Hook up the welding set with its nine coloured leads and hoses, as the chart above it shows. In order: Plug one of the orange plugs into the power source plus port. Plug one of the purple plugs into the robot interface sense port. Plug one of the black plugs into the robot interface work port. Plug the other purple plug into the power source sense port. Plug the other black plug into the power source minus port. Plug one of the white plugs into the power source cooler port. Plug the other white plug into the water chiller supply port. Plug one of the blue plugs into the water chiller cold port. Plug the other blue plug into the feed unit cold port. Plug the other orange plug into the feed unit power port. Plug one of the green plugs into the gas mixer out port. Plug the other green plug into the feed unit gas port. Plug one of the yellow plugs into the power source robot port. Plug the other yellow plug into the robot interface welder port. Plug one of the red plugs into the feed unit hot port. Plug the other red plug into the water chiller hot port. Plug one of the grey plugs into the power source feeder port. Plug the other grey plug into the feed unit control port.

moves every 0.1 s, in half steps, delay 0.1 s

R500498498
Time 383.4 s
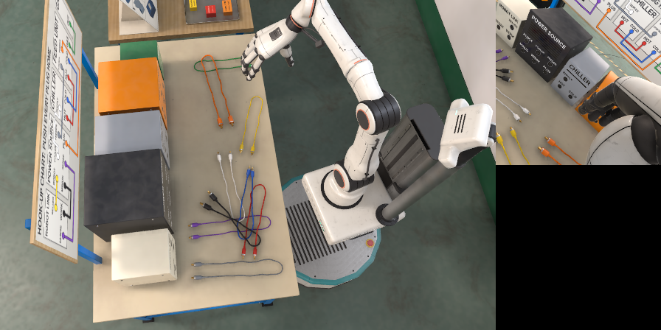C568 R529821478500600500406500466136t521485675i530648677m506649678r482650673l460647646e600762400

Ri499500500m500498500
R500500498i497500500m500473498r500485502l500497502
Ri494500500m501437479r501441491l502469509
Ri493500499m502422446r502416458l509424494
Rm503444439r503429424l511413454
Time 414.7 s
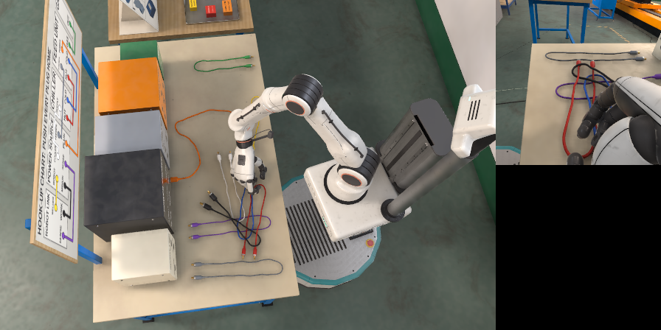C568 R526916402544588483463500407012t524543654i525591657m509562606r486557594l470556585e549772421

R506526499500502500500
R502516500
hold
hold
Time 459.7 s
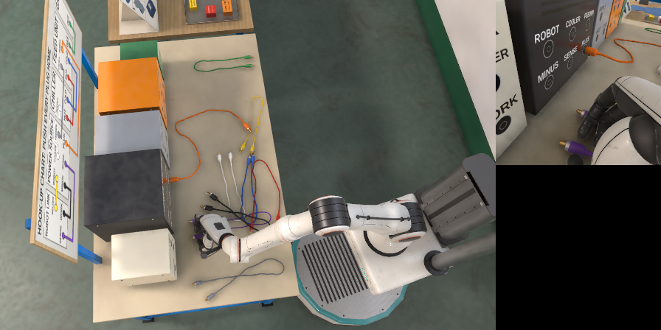C568 R461920346455588488473500596013t524542654i525590656m509562604r486557594l470556585e565784332

hold
R504500501
R504504501500502500500
R504508501
R502508500
R502506500
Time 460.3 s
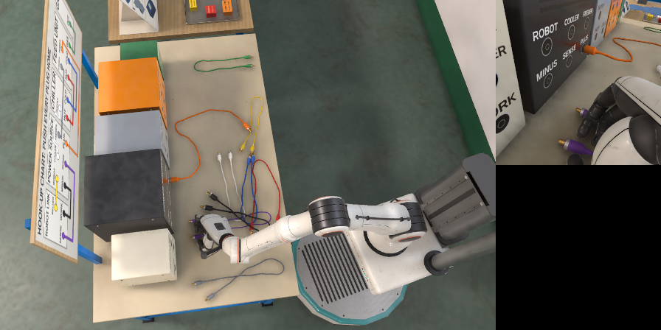C568 R461921346455588488474500597013t524542654i525591657m509562605r486557594l469556585e565785331

R502498500
hold
Ri499500500
hold
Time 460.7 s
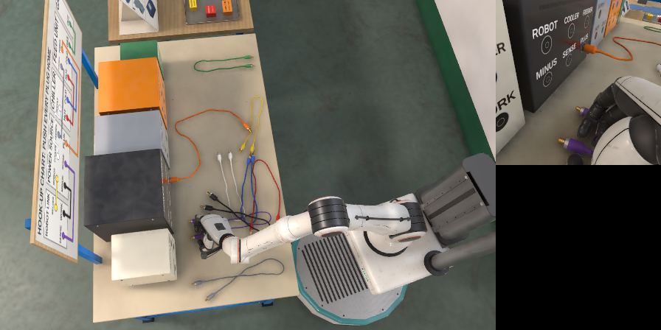C568 R461922346455588488474500597013t524542654i525591657m509562605r486557594l469556585e565785331

hold
hold
R502494500497498505500t500502500i500498500
R502492500496496511500t500505500i500495500
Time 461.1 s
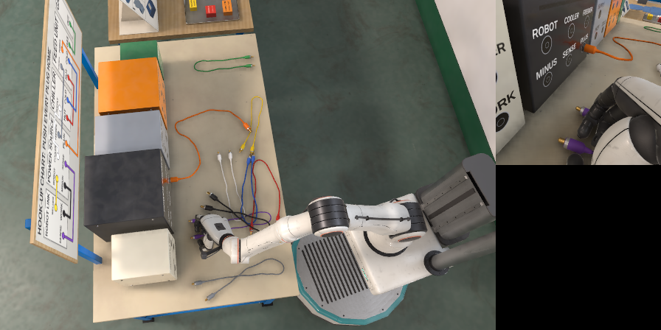C568 R461922346455588488474500597013t524542654i524591657m509562605r486557594l469556585e565785331

hold
Ri501495500
Rt500502500i500496500
Rt500502500i501495500
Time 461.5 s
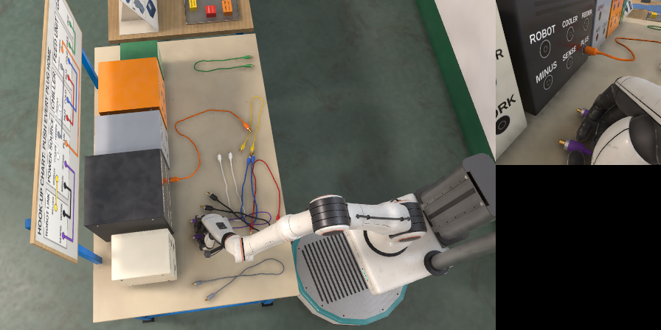C568 R461921346451586486473500596006t524547654i525587657m509562605r486557594l469556585e565784332

Rt500503500i500494500
Rt500503500i501494499
R502496500t500504500i500494499
Rt501502499i501497498l501500499
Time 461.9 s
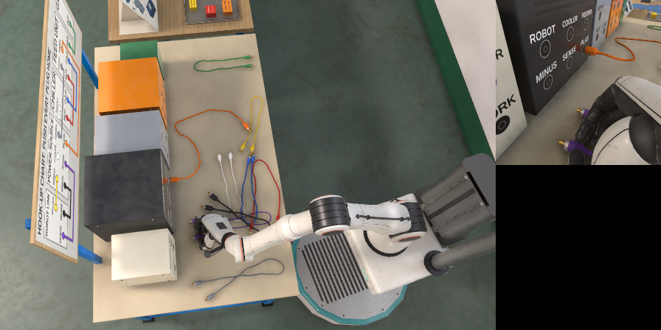C568 R461921346451586486473500596001t524549655i526581657m509562605r486557594l469556585e565784332

Rt502508496i502492495m500500497r500500496l501500497
Rt502513493i503487492m500500495l501500496
Rr500500496
Rt501509495i501491495m500500495r500500496l501501496
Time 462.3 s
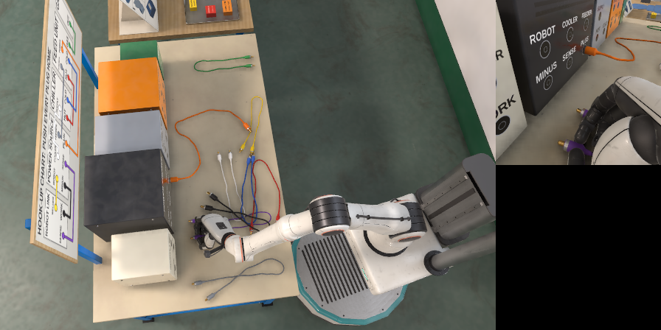C568 R461921346451586486473500596000t525550655i527580657m509562602r486557591l470556582e565784332

R502494500t500506497i500494497m500500496r500500496
R502486500m500500496r500501496l501501497
R500476500m500500496r500501496l500501497
R500468500m500500496r500501496l500501497
